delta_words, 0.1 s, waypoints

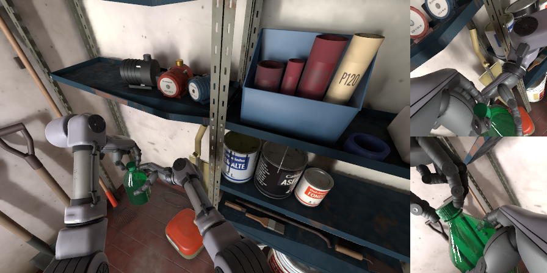R -262 568 406, -84 36 -40, -43 0 90, 76, tips 16 1 124, 25 92 125, 5 94 125, -15 93 121, -37 87 110. L -256 474 409, 3 100 -7, -59 -4 -81, 23, tips 18 -28 124, 22 -66 125, 5 -66 125, -12 -43 56, -28 -40 50. Base. Head -10 40. Camera 1518, 0 64 76, 100 0 0

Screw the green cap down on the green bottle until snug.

R left 1 tipaway 0 close 14t502535497i499481500m500489500r500493500l500500500 L away 1 cw 19 tipright 1 close 15t500474490i499514495m500512495r500500500l500501500 B500500500 E499504
